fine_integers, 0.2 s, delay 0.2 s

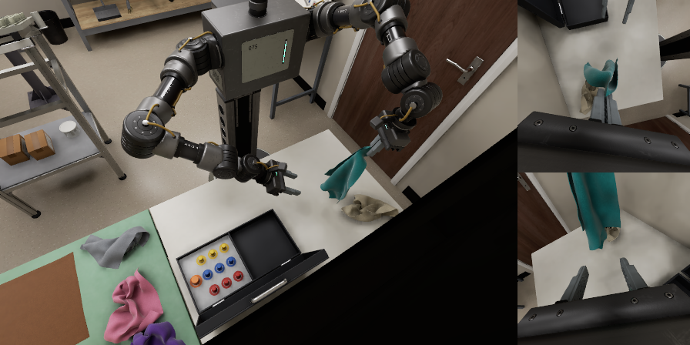R 559 -118 1027, 34 76 -56, 91 -41 0, 58. L 644 73 1201, -9 -19 -98, -91 42 0, 2. Base. Camera 896 -499 1835, -46 30 -84, 49 87 5
55930,-11837,102700,-20120,-13055,-10719,5789,64401,7348,120109,15908,-24977,1652,193,0,0,0

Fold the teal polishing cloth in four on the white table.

55936,-11832,102700,-20121,-13053,-10719,5789,64415,7344,120115,15893,-24982,1653,0,0,0,1
